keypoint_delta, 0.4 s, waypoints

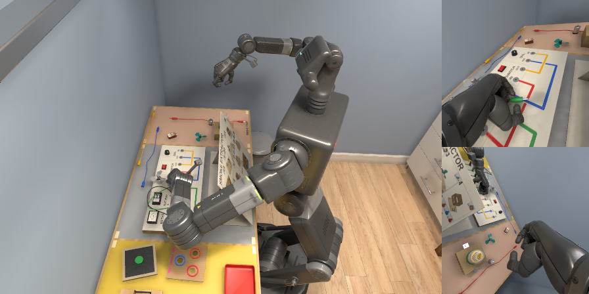R 36 810 1223, -7 99 15, -88 1 -48, 9, tips 18 29 107, 18 64 108, 7 43 74, -10 41 66, -21 39 60. L -128 1096 871, 28 92 28, 72 0 -70, 12, tips 17 -28 106, 18 -66 108, 6 -44 74, -10 -40 66, -22 -39 60. Base. Camera 1118, 2 70 71, 100 -4 0

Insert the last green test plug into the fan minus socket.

R500500500496500498504500502t500500500i500500500m500500500r500500500l500500500 L501502500494499504504499495t500495500i501506500m500500500r500500500l500500500 B500500500
